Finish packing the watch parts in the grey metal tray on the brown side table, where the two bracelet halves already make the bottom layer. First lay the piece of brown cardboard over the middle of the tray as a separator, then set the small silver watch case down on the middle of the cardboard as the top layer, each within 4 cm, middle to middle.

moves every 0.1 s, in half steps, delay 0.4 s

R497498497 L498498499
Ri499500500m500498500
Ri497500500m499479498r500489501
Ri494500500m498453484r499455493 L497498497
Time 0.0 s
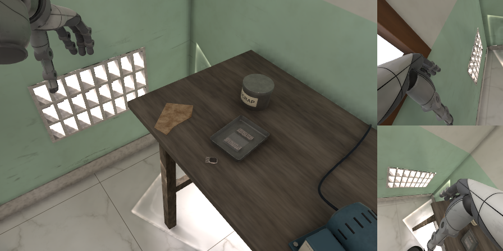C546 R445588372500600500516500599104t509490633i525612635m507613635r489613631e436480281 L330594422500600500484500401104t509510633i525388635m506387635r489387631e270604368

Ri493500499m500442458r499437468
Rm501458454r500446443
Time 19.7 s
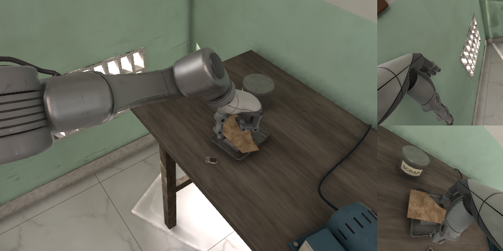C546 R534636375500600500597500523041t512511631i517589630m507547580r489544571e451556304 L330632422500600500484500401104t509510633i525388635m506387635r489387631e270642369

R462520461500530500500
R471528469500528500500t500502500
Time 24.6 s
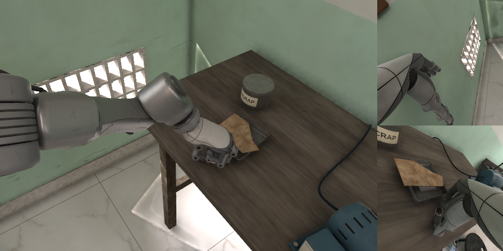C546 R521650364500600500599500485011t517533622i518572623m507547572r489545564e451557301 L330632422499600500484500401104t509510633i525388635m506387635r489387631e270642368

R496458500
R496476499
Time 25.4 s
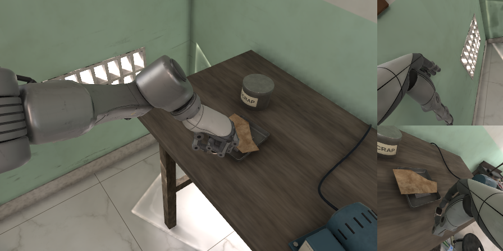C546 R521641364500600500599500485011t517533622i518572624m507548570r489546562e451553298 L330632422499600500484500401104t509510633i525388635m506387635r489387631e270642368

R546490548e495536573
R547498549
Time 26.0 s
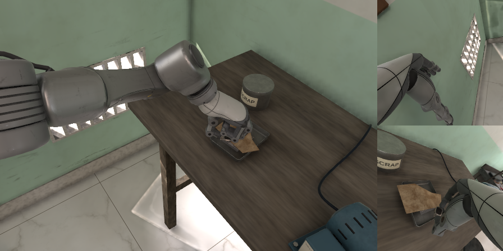C546 R531638375499600500599501485011t517533622i518572624m507548570r489546562e450559312 L330632422499600500484500401104t509510633i525388635m506387635r489387631e270642369

R508524507
R501516498
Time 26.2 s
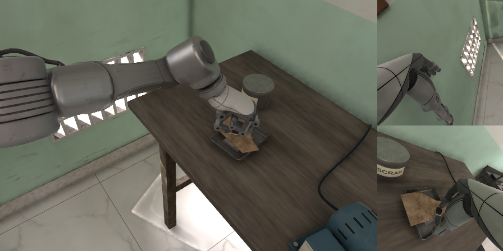C546 R536639380499600500599501485011t517533622i518572624m507548570r489546562e448565321 L330632422499600500484500401104t509510633i525388635m506387635r489387631e270642369

R499510497501498498500
R496502499501498498500
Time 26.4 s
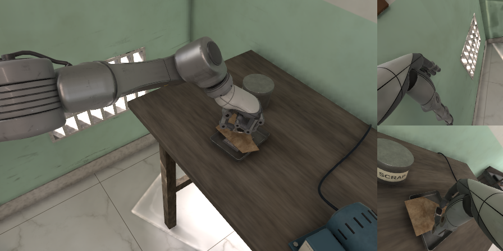C546 R539642383499600500599501485011t517533622i518572624m507548570r489546562e446571329 L330632422499600500484500401104t509510633i525388635m506387635r489387631e270642369

hold
hold
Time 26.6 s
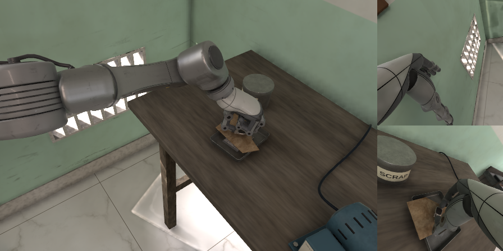C546 R540645383499600500599501485011t517533622i518572624m507548570r489546562e445574330 L330632422499600500484500401104t509510633i525388635m506387635r489387631e270642368

hold
hold
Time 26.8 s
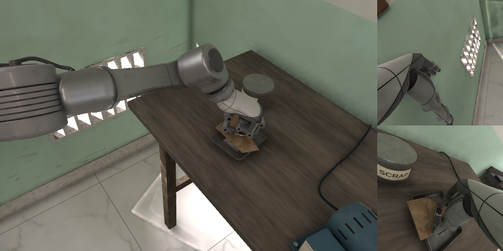C546 R540645383500600500599500486011t517533622i518572624m507548570r489546562e445575331 L330632422499600500484500401104t509510633i525388635m506387635r489387631e270642368

hold
R493496495
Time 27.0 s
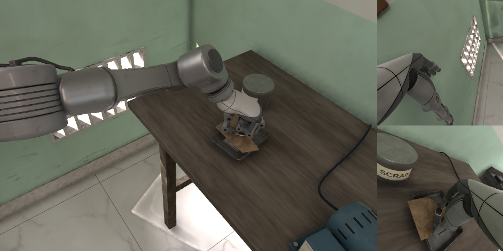C546 R540645383500600500599500486011t517533622i518572624m507548570r489546562e445574331 L330632422499600500484500401104t509510633i525388635m506387635r489387631e270642368

hold
R493496495
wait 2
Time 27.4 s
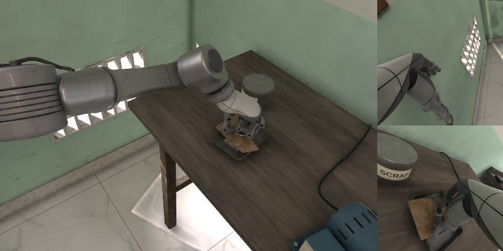C546 R540645383500600500599500486011t517533622i518572624m507548570r489546562e445574330 L330632422499600500484500401104t509510633i525388635m506387635r489387631e270642368

Rt500502499i500497499
Rt500501500i500499500
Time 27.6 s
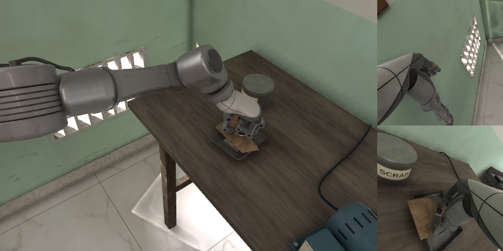C546 R540645383500600500599500486011t517533622i518572624m507548570r489546562e446574330 L330632422499600500484500401104t509510633i525388635m506387635r489387631e270642368

Rt500499500i500501500
hold
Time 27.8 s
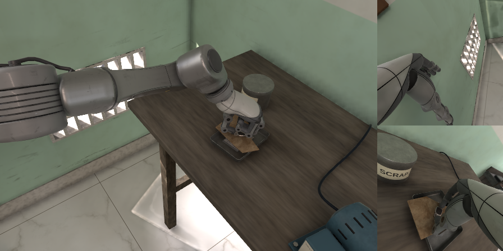C546 R539645383500600500599500486011t517533622i518572624m507548570r489546562e446574330 L330632422499600500484500401104t509510633i525388635m506387635r489387631e270642368

Rt500498500i500502500
Rt500498500i500502500
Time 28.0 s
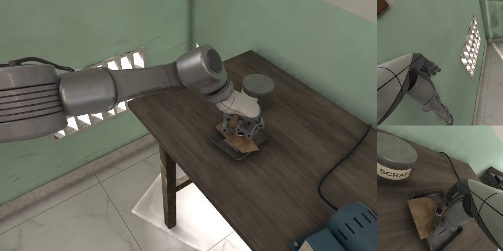C546 R539645383500600500599500486011t517533622i518572624m507548570r489546562e446574330 L330632422499600500484500401104t509510633i525388635m506387635r489387631e270642368

Rt499494500i499505500m500500501
Rt499490500i499507500m500499505r500499504
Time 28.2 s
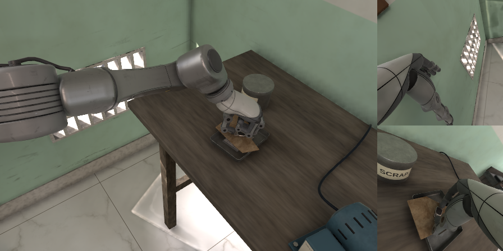C546 R539645383500600500599500486012t517533623i518573624m507548570r489546562e446574330 L330632422499600500484500401104t509510633i525388635m506387635r489387631e270642368

Rt499492500i499505500m500500506r500499506
Rm500500506r500498507
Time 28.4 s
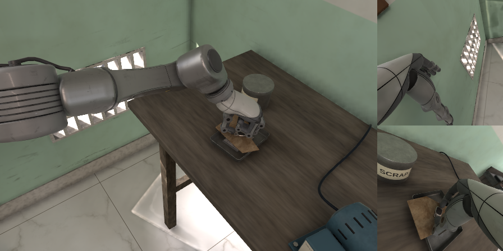C546 R539645383500600500599500486014t516531622i518574624m507548570r489546562e446574330 L330632422499600500484500401104t509510633i525388635m506387635r489387631e270642368

Ri500499500m500500505r500499505
hold
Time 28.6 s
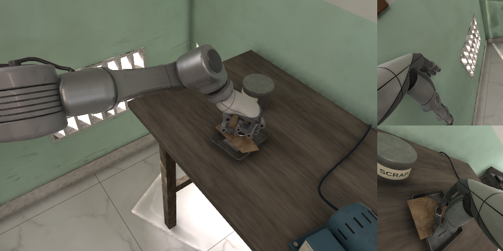C546 R539645383500600500599500486020t516527623i517578624m507547572r489545563e446574330 L330632422499600500484500401104t509510633i525388635m506387635r489387631e270642368

R495492496m500500502
R495482496m500500501r500500501
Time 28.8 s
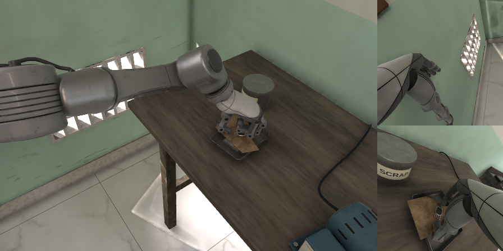C546 R539645383500600500599500486025t515523622i517580624m507547576r489544568e446574330 L330632422499600500484500401104t509510633i525388635m506387635r489387631e270642368

R493462495m500500501
R489442496
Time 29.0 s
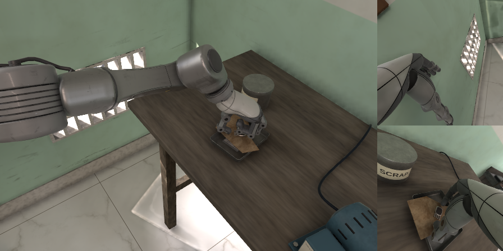C546 R539645383500600500599500486025t515522622i517579624m507547579r489544570e446574330 L330632422499600500484500401104t509510633i525388635m506387635r489387631e270642368

R475426488
R454422475
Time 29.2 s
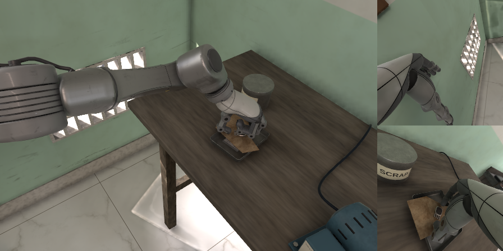C546 R539644383500600500599500486025t515522622i517579624m507547579r489544571e446573329 L330632422499600500484500401104t509510633i525388635m506387635r489387631e270642368

R430426464e514416409
R416436456
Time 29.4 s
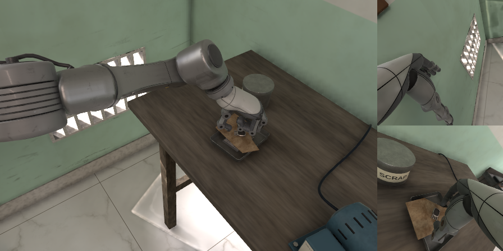C546 R539639382500600500599500486025t515522622i517579624m507547580r489543571e447569326 L330632422499600500484500401104t509510633i525388635m506387635r489387631e270642368

R418448457
R428454463
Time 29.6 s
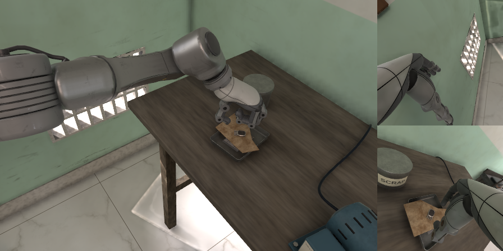C546 R535632381501600500599499486025t515522622i517579624m507547580r489544571e449561318 L330632422499600500484500401104t509510633i525388635m506387635r489387631e270642368

R451466477
R475480488
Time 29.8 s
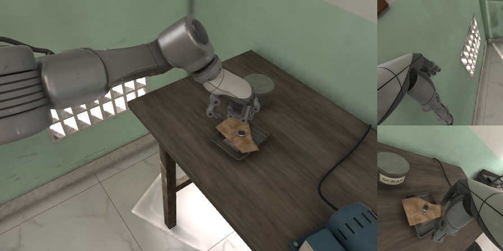C546 R527625377501600500599499486025t515522622i517579624m507547580r489544571e450552307 L330632422499600500484500401104t509510633i525388635m506387635r489387631e270642368

hold
hold
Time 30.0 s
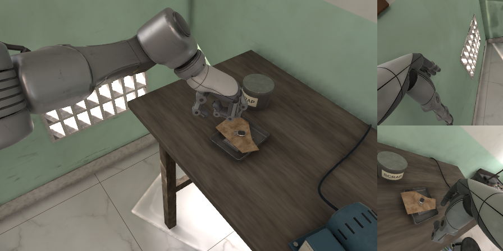C546 R520620373501600500599499486025t515522622i517579624m507547580r489544571e450547299 L330632422499600500484500401104t509510633i525388635m506387635r489387631e270642368

hold
hold
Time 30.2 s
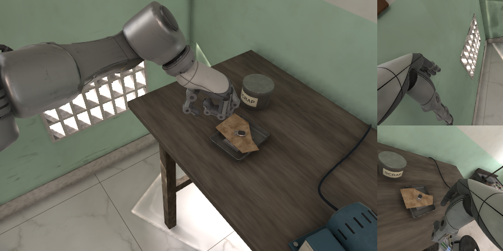C546 R517618371501600500599499486025t515522622i517579624m507547580r489544571e449546297 L330632422499600500484500401104t509510633i525388635m506387635r489387631e270642368

hold
R499498502
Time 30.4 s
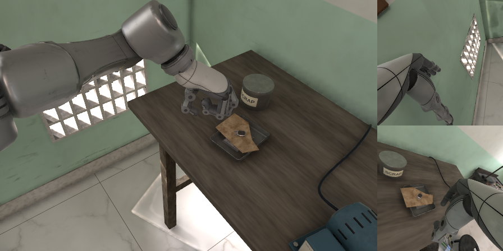C546 R517618371500600500599500486025t515522622i517579624m507547580r489544571e449546297 L330632422499600500484500401104t509510633i525388635m506387635r489387631e270642368

R499498502
hold
hold
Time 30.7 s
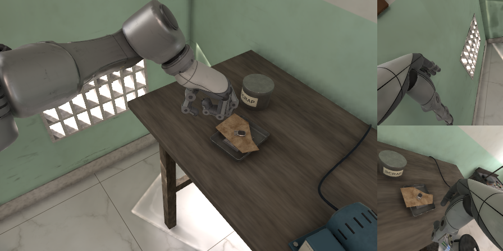C546 R517618371500600500599500486025t515522622i517579624m507547580r489544571e449546297 L330632422499600500484500401104t509510633i525388635m506387635r489387631e270642368

hold
hold
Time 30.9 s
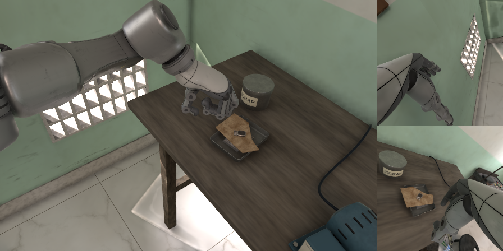C546 R517618372500600500599500486025t515522622i517579624m507547580r489544571e449546297 L330632422499600500484500401104t509510633i525388635m506387635r489387631e270642368

hold
hold
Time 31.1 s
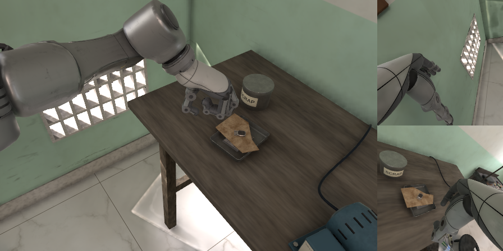C546 R517618372500600500599500486025t515522622i517579624m507547580r489544571e449546297 L330632422499600500484500401104t509510633i525388635m506387635r489387631e270642368

hold
hold
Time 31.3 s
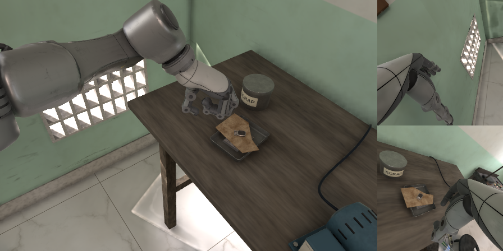C546 R517618372500600500599500486025t515522622i517579624m507547580r489544571e449546297 L330632422499600500484500401104t509510633i525388635m506387635r489387631e270642368

hold
hold
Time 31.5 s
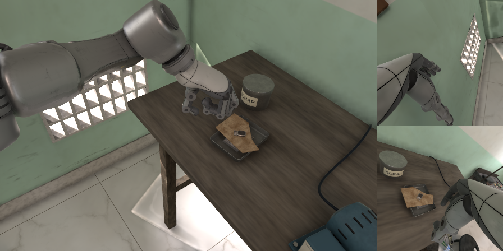C546 R517618372500600500599500486025t515522622i517579624m507547580r489544571e449546297 L330632422499600500484500401104t509510633i525388635m506387635r489387631e270642368

hold
hold
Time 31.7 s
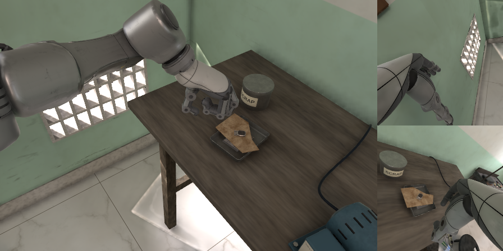C546 R517618372500600500599500486025t515522622i517579624m507547580r489544571e449546297 L330632422499600500484500401104t509510633i525388635m506387635r489387631e270642368

done
